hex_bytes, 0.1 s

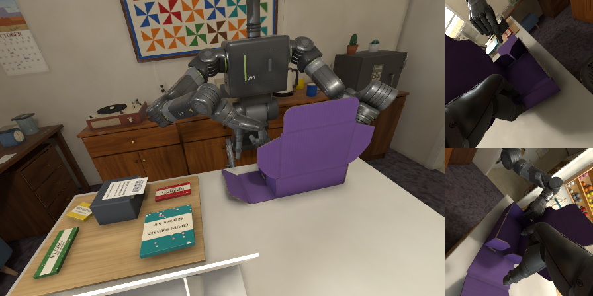R 72 338 564, 17 97 -19, 98 -14 15, 72, tips 15 -12 123, 15 106 124, 7 44 74, -10 40 66, -21 39 60. L 327 400 568, 2 100 -7, 98 0 21, 0, tips 17 -38 124, 16 -56 126, 7 -45 62, -10 -43 56, -22 -41 51. Base. Camera 458, -5 49 87, 99 10 0

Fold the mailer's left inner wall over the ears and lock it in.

7F77EE7FF80080682D4568058188058017E0805800800800800800800800800800800800800800800800FE7800800800800800800800800800800800800800800800800800800
